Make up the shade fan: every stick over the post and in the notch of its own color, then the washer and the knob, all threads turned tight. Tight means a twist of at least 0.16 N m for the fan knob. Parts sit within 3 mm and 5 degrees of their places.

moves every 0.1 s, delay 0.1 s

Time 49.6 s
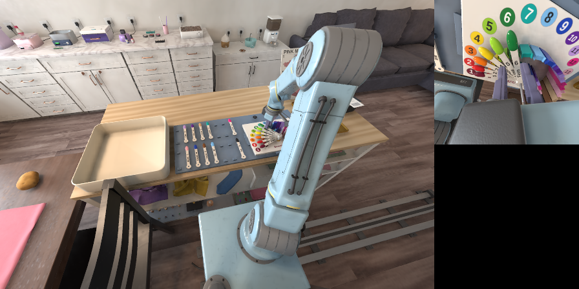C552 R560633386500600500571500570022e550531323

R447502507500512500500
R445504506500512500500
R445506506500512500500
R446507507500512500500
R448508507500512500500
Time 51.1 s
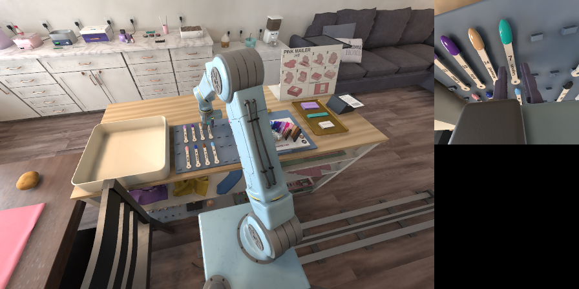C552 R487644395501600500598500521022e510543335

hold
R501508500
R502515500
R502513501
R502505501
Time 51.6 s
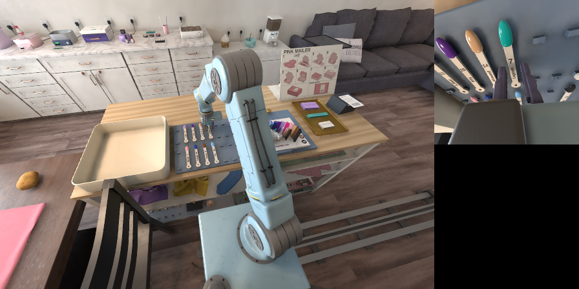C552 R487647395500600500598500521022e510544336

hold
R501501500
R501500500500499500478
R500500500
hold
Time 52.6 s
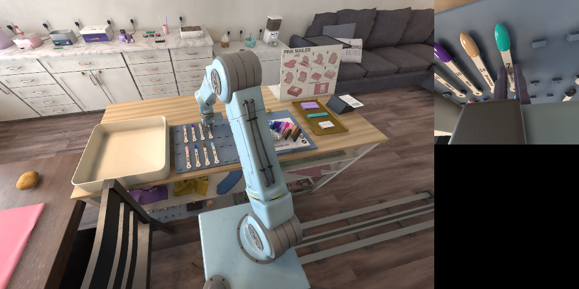C552 R488648395500600500598500522010e510545337

R507482499
R521476498500497500500
R536475497500495500500
R546476495500494501500
R548479495500494500500
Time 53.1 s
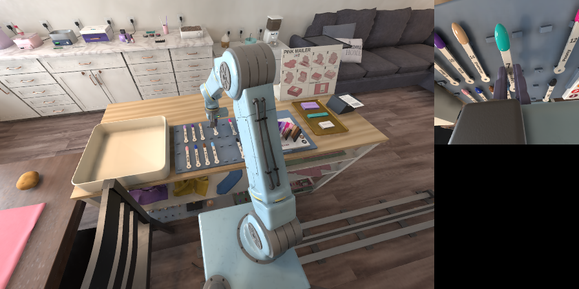C552 R494640395500600500597500524010e517539332

R551481495500494500500
R551484495499493500500
R551485495500493500500
R552485495500493500500
R552486494500494500500
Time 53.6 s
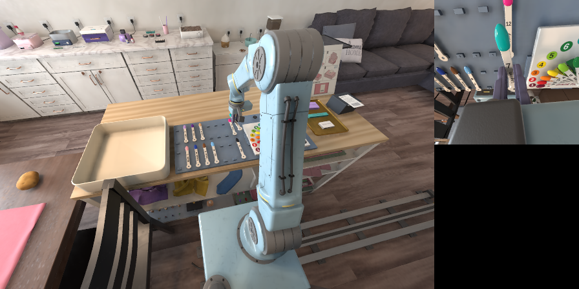C552 R524629392500600500593500537010e532531325

R552488495500494500500
R553489495500493500500
R552490495500493500500
R552492495500494499500
R548495495500494499500
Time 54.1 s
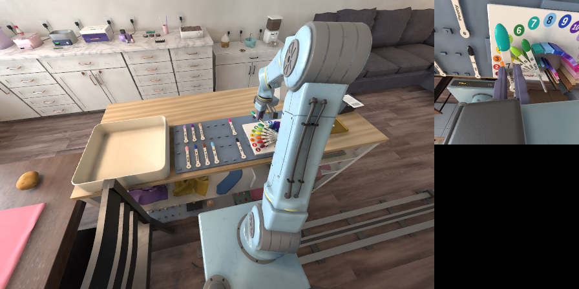C552 R553622389499600500587501549010e544528320

R534500497500495500500
R522503498500497500500
R510503499
hold
hold
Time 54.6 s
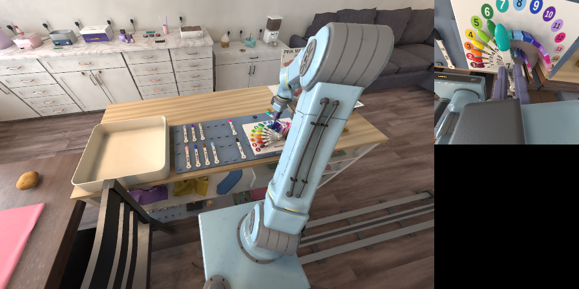C552 R569622387500600500584500555010e551529319

hold
R500502502
R500503504
R500505503500499500500
R500508501
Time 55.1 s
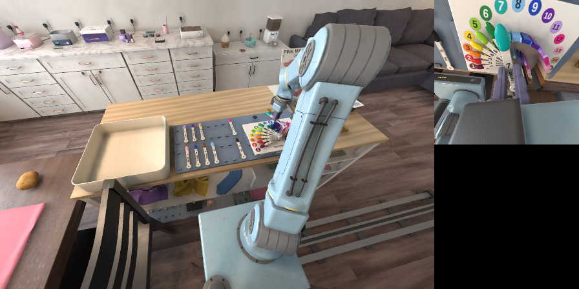C552 R569623388500600500584500555010e551529320

R500516500
R500524500
R500527500
R500526500
R500519500
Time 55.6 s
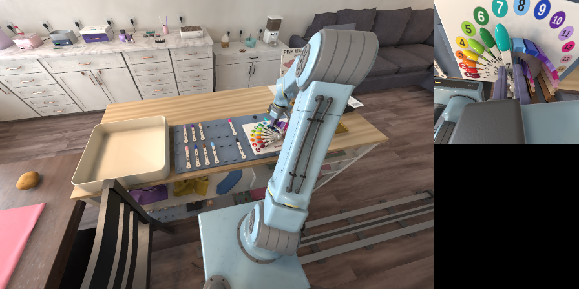C552 R569634388500600500583500555010e552532325

R500511500
hold
hold
hold
R500500500500500500511
hold
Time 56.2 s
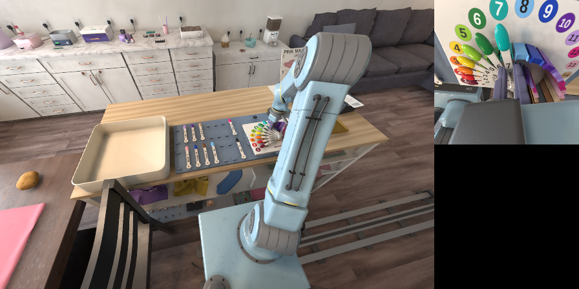C552 R569638388500600500583500555010e553534328

hold
hold
R500497499
R499491499
R493488497500501500500
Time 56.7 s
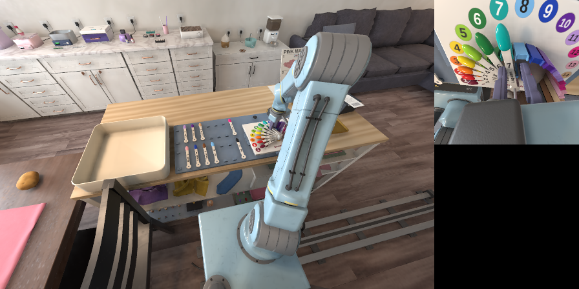C552 R569638388500600500583500556022e553534327

R482492493500503500500
R468496487500505500500
R457499483500506500500
R451501480500507500500
R449503479499507500500
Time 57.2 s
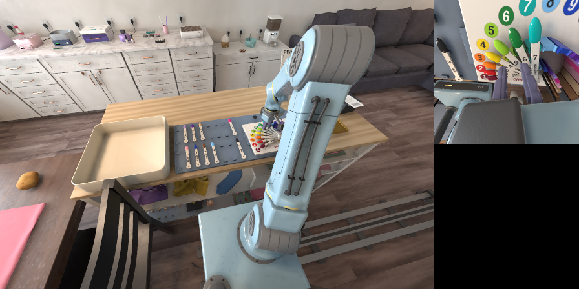C552 R556634383500600500587500550022e546529322

R450503480499507500500
R450504480500507500500
R450505480500507500500
R449506479500508500500
R450506480500508500500
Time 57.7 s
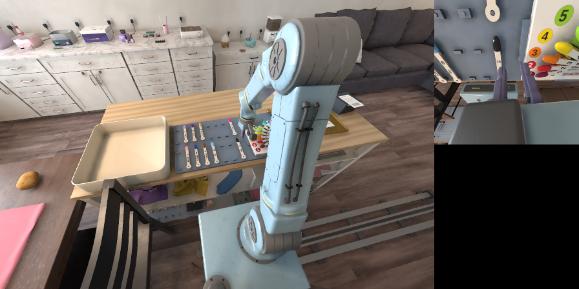C552 R529636372500600500593500538022e534526315

R450507479500507500500
R450509481500507500500
R454510482500507501500
R463511485500505501500
R474511489500503500500
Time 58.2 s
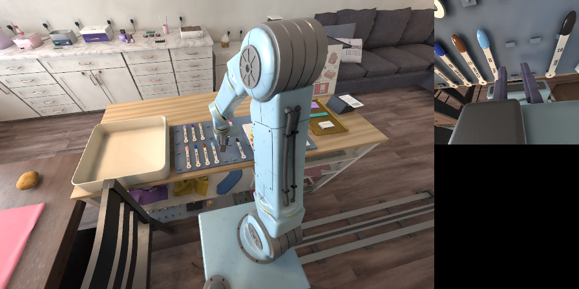C552 R502640361500600500597500524022e522526312

R487508495499502500500
R495504498
hold
hold
R501507501
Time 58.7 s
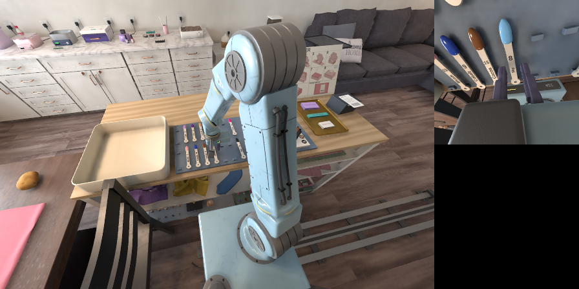C552 R494644358500600499598500521022e517528313

R501514501
R501512500
R502506500
hold
hold
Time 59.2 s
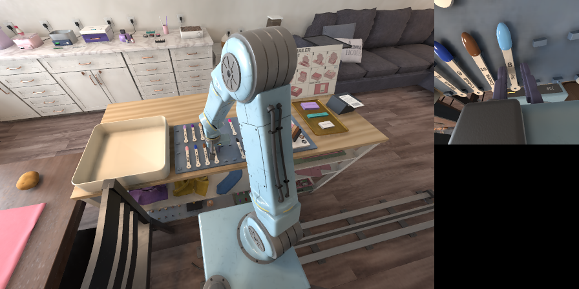C552 R495648358500600499598500521022e516530317

R500500500500500500478
R500500500
hold
hold
hold
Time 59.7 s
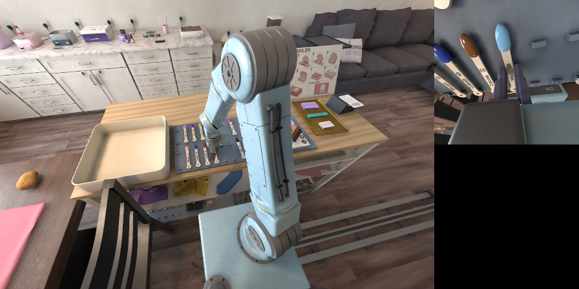C552 R495648358500600499598500521011e516530317

hold
R500499500
R502493500
R506486502
R519480508501499500500
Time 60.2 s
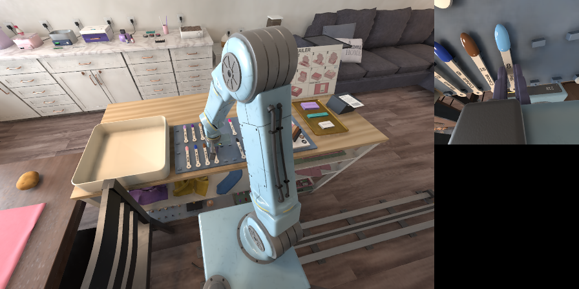C552 R496647358500600499598500521010e516529316

R533478514500498500500
R543478517500498500500
R546480519500498500500
R547482519500498500500
R548483520500498500500
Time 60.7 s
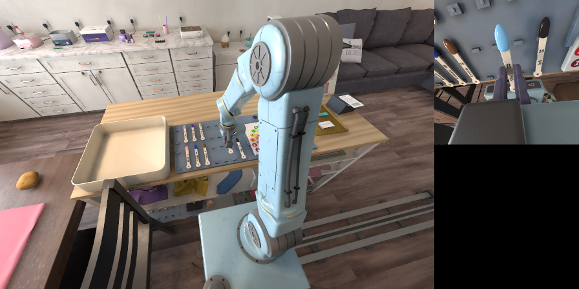C552 R513636365500600500597500524010e528525311

R549484520500498500500
R549485520500498500500
R549485520500498500500
R549486520500498500500
R550487520500498499500
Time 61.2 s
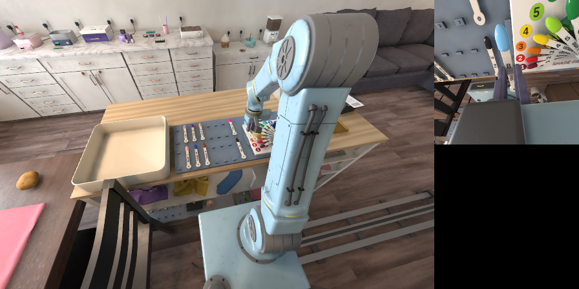C552 R540627376499600500596501528010e538525312

R549489520500498499500
R547491520500498500500
R544493518501498500500
R534498514501498500500
R521502508
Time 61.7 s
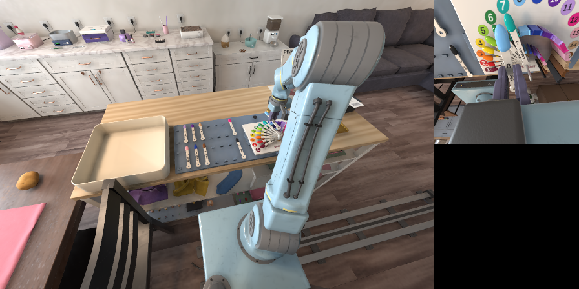C552 R566621387500600500595500532010e547528319

R510503504
R503501501
hold
hold
R500501501
